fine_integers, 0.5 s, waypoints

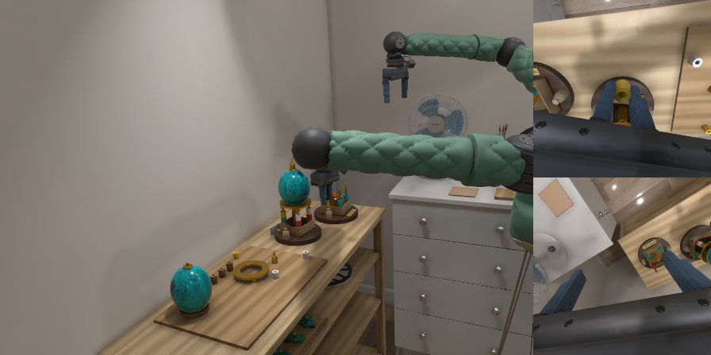R 727 -143 1328, 0 0 -100, 0 100 0, 110. L 797 221 991, 0 0 -100, 2 100 0, 21. Base. Camera -373 1497 1644, 73 -62 -30, -67 -74 -9
72676,-14277,132847,0,-31391,42,11000,79656,22064,99084,-252,-31375,33,2072,0,0,0

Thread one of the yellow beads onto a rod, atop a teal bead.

72654,-14410,132857,-2,-31394,30,11000,87507,6808,103387,-248,-31403,53,1487,4,-2,4
